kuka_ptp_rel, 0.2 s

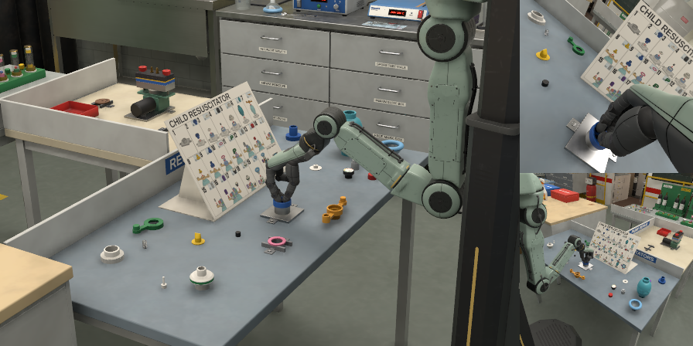R joints -19 -9 131 -2 -84 3, 462 141 53, 2 0 -100, 97 26 2, 0, tips 19 48 148, 30 64 149, 8 64 148, -14 48 79. Torso joints 562. Base. Camera -915 1670 994, 64 -67 -39, -73 -69 -2

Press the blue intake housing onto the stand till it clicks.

PTP_REL {A1 0.16, A2 0.04, A3 -0.06, A4 0.11, A5 0.04, A6 -0.12}
GRIP(8.5)
SET_thumb({thumb_x 0.7, thumb_y -1.1, thumb_z 0.7})
SET_index({index_x 0.0, index_y 1.8, index_z 0.3})
SET_middle({middle_x 0.2, middle_y 0.9, middle_z 1.1})
